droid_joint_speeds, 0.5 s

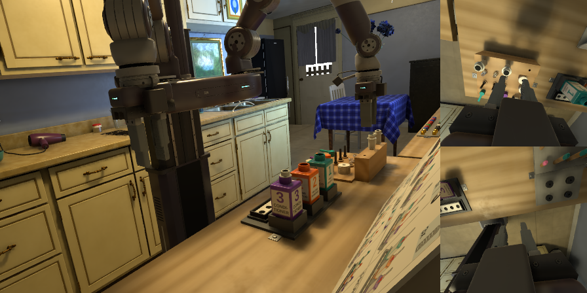R joints 40 22 19 124 0 15 -41, 285 -373 229, -1 1 -100, 1 -100 -1, 30. L joints 17 34 32 90 2 23 -18, 435 301 168, 1 -1 -100, 2 -100 1, 35. Torso joints 877. Base. Camera 715 -634 347, -69 69 -23, 72 68 -11

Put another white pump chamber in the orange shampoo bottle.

[0.00, 0.00, 0.00, 0.00, 0.00, 0.00, 0.00, 0.68, 0.08, 0.11, 0.00, -0.09, 0.00, -0.02, -0.08, 0.63, 0.000, 0.000, 0.000, 0.000]
